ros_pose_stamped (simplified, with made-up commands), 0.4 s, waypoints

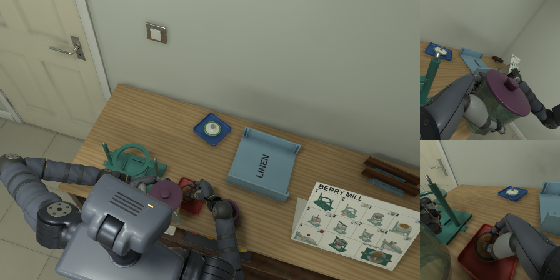R 437 -42 54, -10 67 -74, 99 13 -1, 2, tips 15 36 124, 15 61 125, 7 45 63, -10 43 55, -22 42 51. L 329 33 168, -42 -86 -31, -90 44 -2, 96, tips 15 10 123, 21 -110 121, 4 -109 123, -13 -106 122, -28 -104 102. Base. Camera -96 -194 1399, 51 9 -85, 31 -95 8
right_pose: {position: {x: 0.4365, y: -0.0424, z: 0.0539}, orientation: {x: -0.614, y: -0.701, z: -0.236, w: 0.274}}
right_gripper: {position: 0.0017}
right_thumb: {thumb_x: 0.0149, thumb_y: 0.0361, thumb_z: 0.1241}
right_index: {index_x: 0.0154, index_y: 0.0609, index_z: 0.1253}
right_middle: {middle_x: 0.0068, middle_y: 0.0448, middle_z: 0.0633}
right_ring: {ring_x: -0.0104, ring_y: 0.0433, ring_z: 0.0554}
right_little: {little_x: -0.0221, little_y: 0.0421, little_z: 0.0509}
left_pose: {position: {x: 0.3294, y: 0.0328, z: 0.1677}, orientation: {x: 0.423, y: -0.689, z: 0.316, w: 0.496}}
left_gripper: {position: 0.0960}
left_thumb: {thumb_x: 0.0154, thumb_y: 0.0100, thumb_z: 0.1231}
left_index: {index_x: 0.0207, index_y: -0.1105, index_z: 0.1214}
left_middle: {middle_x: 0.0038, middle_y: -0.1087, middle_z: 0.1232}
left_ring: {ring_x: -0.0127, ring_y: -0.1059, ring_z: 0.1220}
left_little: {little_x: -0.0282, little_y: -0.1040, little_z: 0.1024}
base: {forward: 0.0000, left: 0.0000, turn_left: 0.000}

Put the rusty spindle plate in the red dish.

right_pose: {position: {x: 0.4363, y: -0.0438, z: 0.0392}, orientation: {x: -0.614, y: -0.702, z: -0.237, w: 0.271}}
right_gripper: {position: 0.0011}
right_thumb: {thumb_x: 0.0149, thumb_y: 0.0350, thumb_z: 0.1242}
right_index: {index_x: 0.0154, index_y: 0.0620, index_z: 0.1255}
right_middle: {middle_x: 0.0068, middle_y: 0.0448, middle_z: 0.0632}
right_ring: {ring_x: -0.0102, ring_y: 0.0428, ring_z: 0.0555}
right_little: {little_x: -0.0216, little_y: 0.0421, little_z: 0.0509}
left_pose: {position: {x: 0.3287, y: 0.0326, z: 0.1685}, orientation: {x: 0.423, y: -0.689, z: 0.317, w: 0.496}}
left_gripper: {position: 0.0899}
left_thumb: {thumb_x: 0.0162, thumb_y: -0.0400, thumb_z: 0.1201}
left_index: {index_x: 0.0201, index_y: -0.0644, index_z: 0.1255}
left_middle: {middle_x: 0.0046, middle_y: -0.0901, middle_z: 0.1250}
left_ring: {ring_x: -0.0125, ring_y: -0.0940, ring_z: 0.1245}
left_little: {little_x: -0.0280, little_y: -0.1043, little_z: 0.1028}
base: {forward: 0.0001, left: 0.0000, turn_left: 0.000}
